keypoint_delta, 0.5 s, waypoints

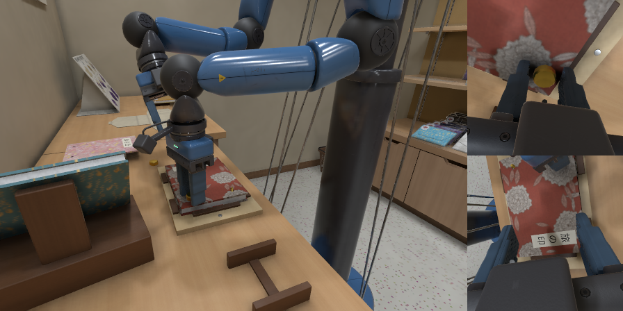R -127 167 558, 36 86 -36, -90 22 -37, 66. L -83 276 441, 0 100 0, 62 0 -78, 35. Base. Camera 323, 0 40 92, 100 0 0

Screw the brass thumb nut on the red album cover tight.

L500501500519499554480499446 B500500500
